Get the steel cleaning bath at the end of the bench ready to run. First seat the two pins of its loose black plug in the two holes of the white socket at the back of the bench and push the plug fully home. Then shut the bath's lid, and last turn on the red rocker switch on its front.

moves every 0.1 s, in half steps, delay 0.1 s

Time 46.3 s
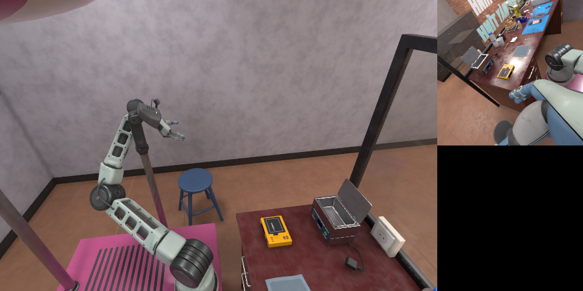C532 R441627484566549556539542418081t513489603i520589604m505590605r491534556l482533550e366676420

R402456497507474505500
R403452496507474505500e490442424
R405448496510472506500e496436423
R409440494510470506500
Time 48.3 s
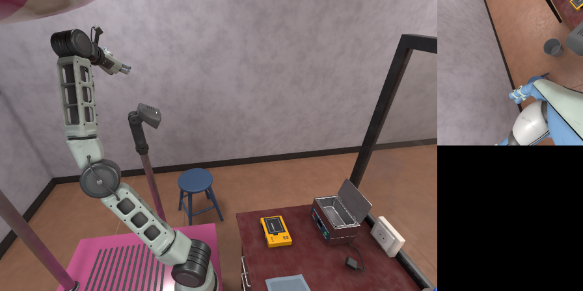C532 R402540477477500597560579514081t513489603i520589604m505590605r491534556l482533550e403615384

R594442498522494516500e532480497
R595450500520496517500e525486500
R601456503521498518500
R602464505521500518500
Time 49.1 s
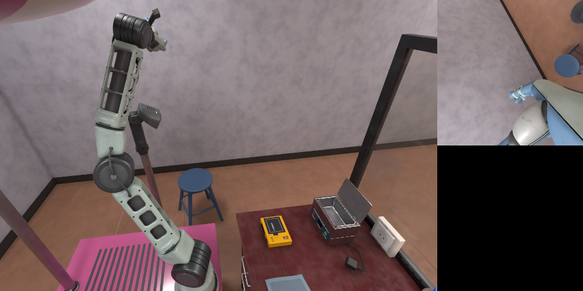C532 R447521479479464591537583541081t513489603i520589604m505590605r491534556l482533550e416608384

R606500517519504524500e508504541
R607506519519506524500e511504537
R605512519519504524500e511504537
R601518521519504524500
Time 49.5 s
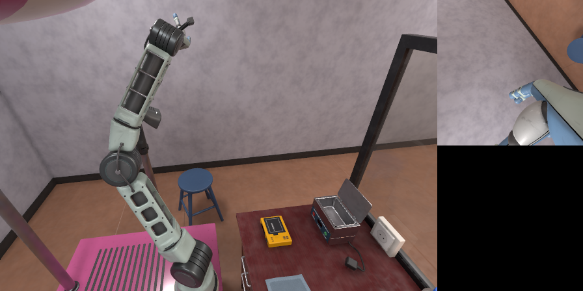C532 R471521483489448585523582553081t513489603i520589604m505590605r491534556l482533550e418609392

R600524522519506524500
R599530525520506526500
R595536527520504526500e512504532
R594544528520504526500
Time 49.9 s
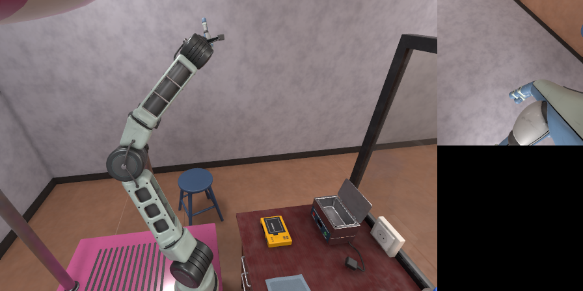C532 R494527488503435576510576564081t513489603i520589604m505590605r491534556l482533550e421609397

R593548530518506526500
R586552531518506526500
R581556534520504526500
R579560535520504526500e525492505
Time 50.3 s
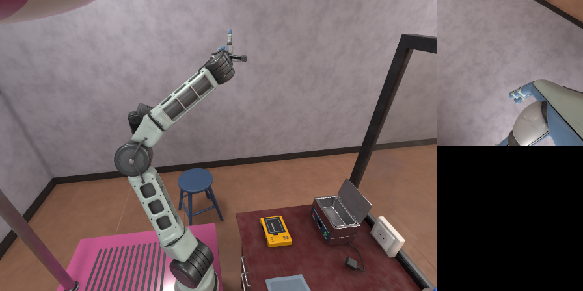C532 R514538494519427565499566575081t513489603i520589604m505590605r491534556l482533550e425608401

R577564534518504526500e528492506
R566560531517504523500e526496511
R547548525514502518500
R530530514508502511500
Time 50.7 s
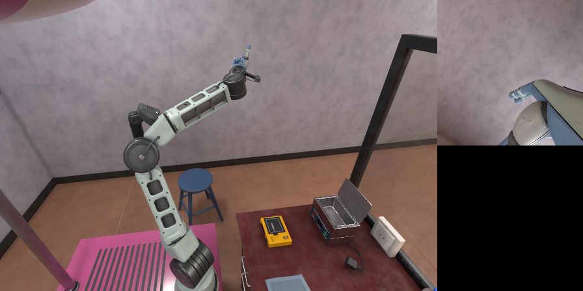C532 R531551501534423554490554583081t513489603i520589604m505590605r491534556l482533550e431607403

R512510505
R498500501501500502500
hold
hold
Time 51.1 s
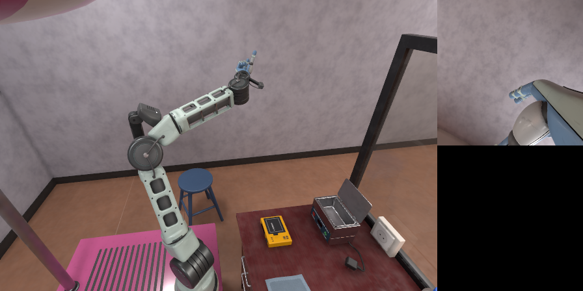C532 R533554503538423552488551585081t513489603i520589604m505590605r491534556l482533550e431607404

R499500498
R504502500501500502500
R512508501504498507500
R521516501504496512500
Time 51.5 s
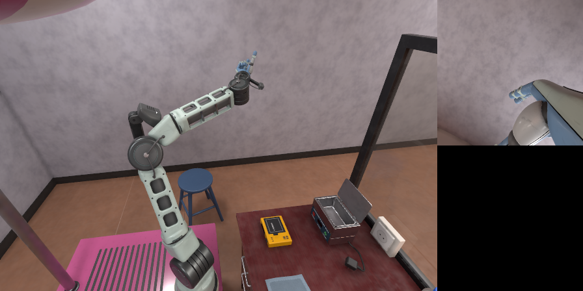C532 R535555503539424551486550586081t513489603i520589604m505590605r491534556l482533550e432607404

R528524501507496517500e515498503
R534530500509496522500e516498510
R543536500511494526500e522496507
R551544498514492531500e530494505
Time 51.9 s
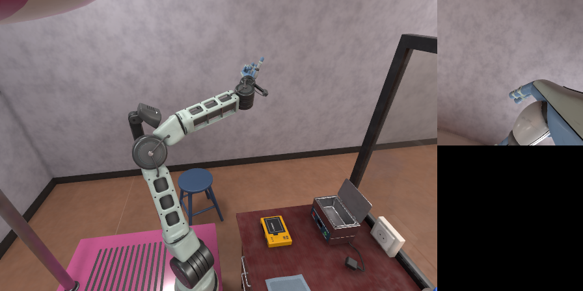C532 R543562503549427548476541588081t513489603i520589604m505590605r491534556l482533550e436606405

R556550495516492535500e533494503
R559556492518492538500e535494502
R565560486522492543500e537492501
R568566483526494545500e540492499
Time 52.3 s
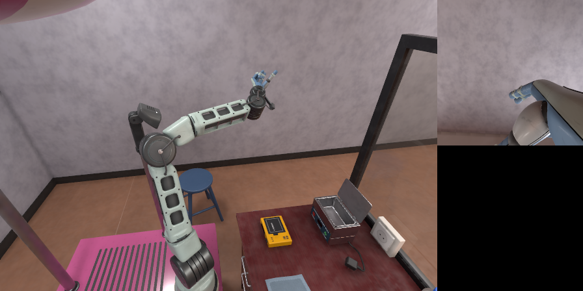C532 R558575501567438542461519590081t513489603i520589604m505590605r491534556l482533550e444605406

R569570480528494549500e543492496
R569572473531494551500
R570576466535494554500
R566580458538494555500e546490485
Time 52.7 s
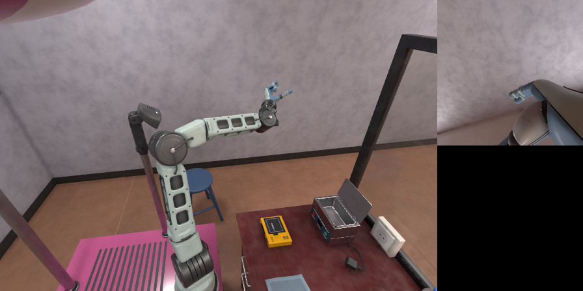C532 R574592495585459533457480588081t513489603i520589604m505590605r491534556l482533550e454603405

R562580454539496554500e545490479
R556580448542500555500e543490475
R553582441547502555500e542490471
R545578436548502554500e540492468
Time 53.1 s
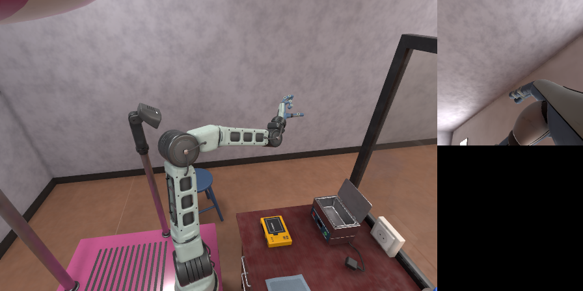C532 R587611484596488525473438574081t513489603i520589604m505590605r491534556l482533550e464601400

R541574427549504551500e535492464
R536566422546506546500e530492462
R536560413546510544500e528492458
R533546408542512537500e522492457
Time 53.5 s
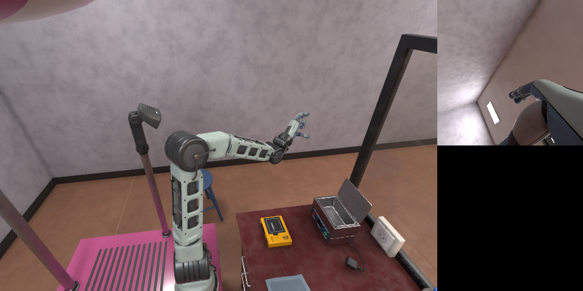C532 R596628467597515521504411546081t513489603i520589604m505590605r491534556l482533550e471599391

R533536404542512532500e519494454
R533528399539512527500e514494454
R531522396537512523500e508494455
R525518397538512521500e504496455
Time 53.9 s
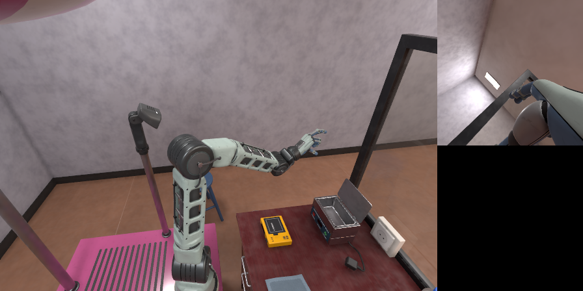C532 R604635445594529520527405516081t513489603i520589604m505590605r491534556l482533550e474598381

R519514398537514519500
R515512395536514517500
R511514400538514516500
R507516401538514516500
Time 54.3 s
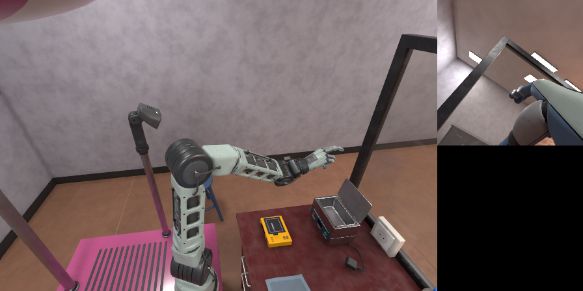C532 R607639422591536520539409485081t513489603i520589604m505590605r491534556l482533550e473597372

R505522410539514518500
R503524410540514520500e483498477
R500528419540514520500
R497532409545516522500
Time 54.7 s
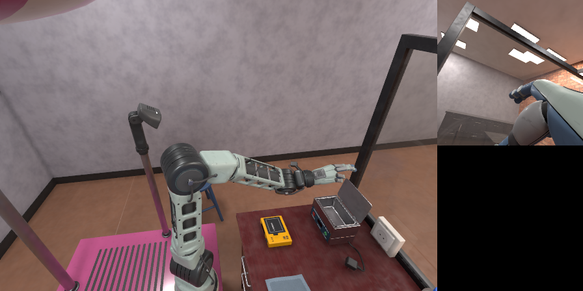C532 R608645403588542523548424456081t513489603i520589604m505590605r491534556l482533550e470596366

R496530423542514519500
R494528437538514516500e485500490
R490528442537514515500e483500493
R489526445536512513500e483500493
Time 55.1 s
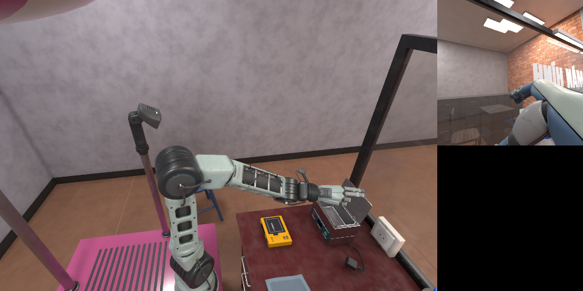C532 R607652388585546527550448431081t513489603i520589604m505590605r491534556l482533550e467596363

R489522454533510512500e486500494
R488518459531510511500e486500494
R489516465527510508500e487500496
R489514470523510506500e490500498
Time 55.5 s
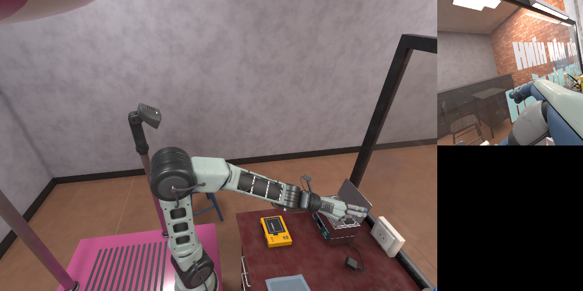C532 R605657379583545532548470418081t513489603i520589604m505590605r491534556l482533550e464596362

R490512476521508505500
R492508480518506504500
R493506486513506504500
R494504489508504503500
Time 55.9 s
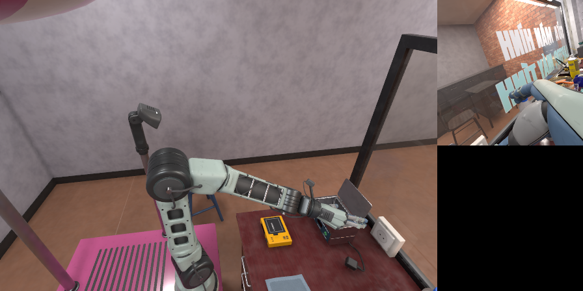C532 R603659375584544533544483412081t513489603i520589604m505590605r491534556l482533550e462596361

R496502493505502502500
hold
R497496499
hold
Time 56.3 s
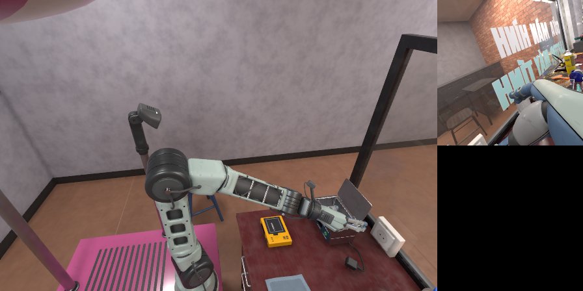C532 R603660374583543534543486411081t513489603i520589604m505590605r491534556l482533550e462596361

hold
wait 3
R496496500502500499500
hold
hold
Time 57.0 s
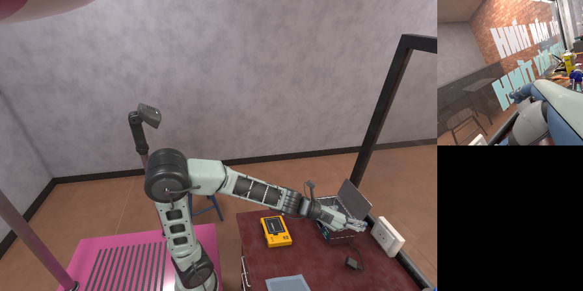C532 R603659374584543534543486411081t513489603i520589604m505590605r491534556l482533550e461597361

hold
R504512500501504506500
R511530499502508512500
R518546495504510520500
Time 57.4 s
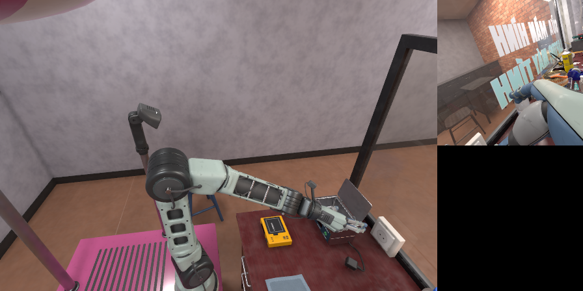C532 R604663373583546532541489410081t513489603i520589604m505590605r491534556l482533550e464596363

R524560494505514527500
R527568495506516529500
R529572494505516531500
R529572491506516533500
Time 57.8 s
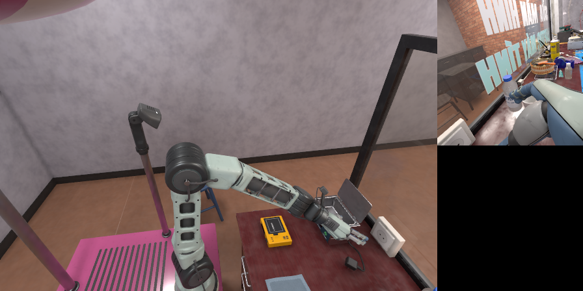C532 R610678372574562525532501405081t513489603i520589604m505590605r491534556l482533550e477597370

R529574494508518532500
R529576494508518532500
R528572497506516529500
R524568503504512520500
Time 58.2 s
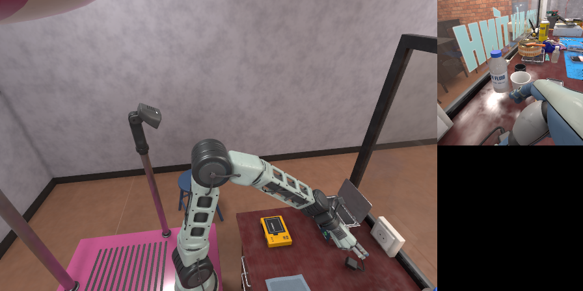C532 R616695370561577520518512402081t513489603i520589604m505590605r491534556l482533550e494601379

R520564512502506512500
R516558518501502506500
R512552523
R508536528
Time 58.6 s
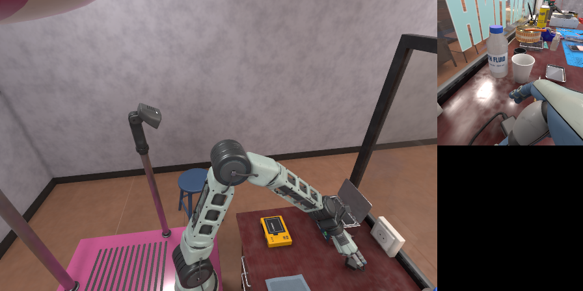C532 R620709374556580520514514402081t513489603i520589604m505590605r491534556l482533550e505605385

R506522529
R504508529
R502500530
R502496533
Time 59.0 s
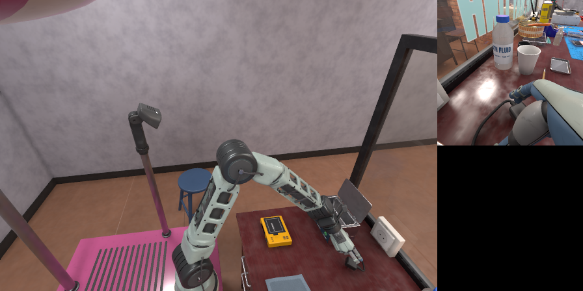C532 R621712380556580519514514402081t513495605i520589604m505590605r491534556l482533550e508607388

R502498535t500494498
R503498537t500487496
R502498538t500481495
Rt500475494
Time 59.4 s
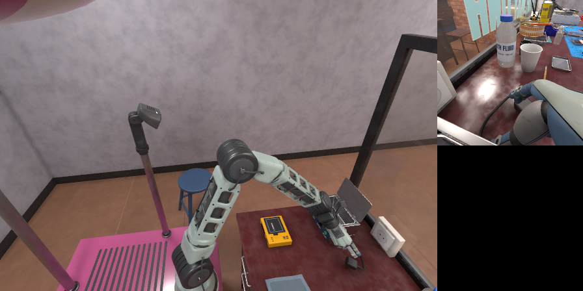C532 R622712385556580520514514402071t513506606i520589604m505590605r491534556l482533550e509608389

Rt501472492
R499498512t501471490
Rt501471489
Rt500472488
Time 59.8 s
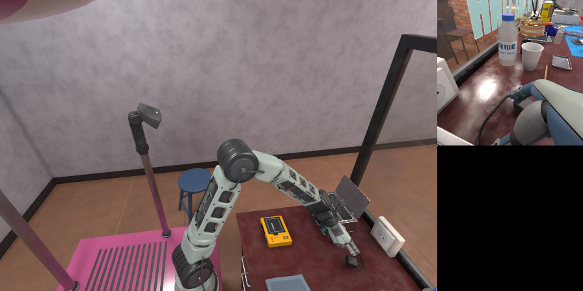C532 R622712386556580519514514402080t514497605i520589604m505590605r491534556l482533550e509608390

Rt499473488
Rt499474487
Rt499476488
Rt498478488
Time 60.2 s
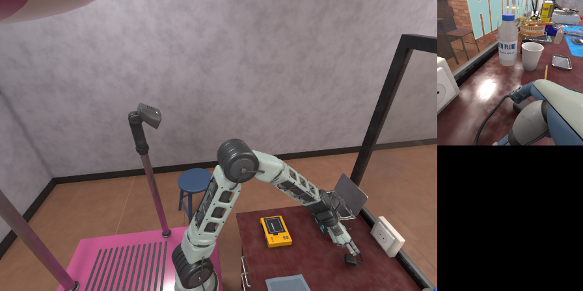C532 R622712386556580519514514402081t515488603i520589604m505590605r491534556l482533550e509608390

hold
R497496508t497483490
Rt497485491
Rt498488493
